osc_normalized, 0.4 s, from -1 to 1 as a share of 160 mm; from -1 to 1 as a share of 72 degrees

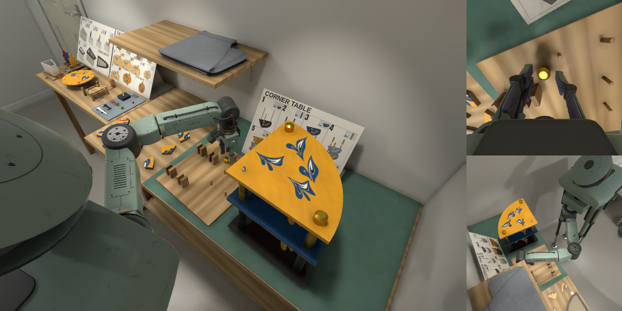R 796 38 846, 8 5 -100, -62 -78 -9, 42. Base. Camera 116 -300 1604, 64 29 -71, 41 -91 0

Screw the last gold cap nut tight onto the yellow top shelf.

[-0.001, 0.029, -0.163, -0.030, 0.041, 0.029, 0.31, 0.000, 0.000, 0.000]
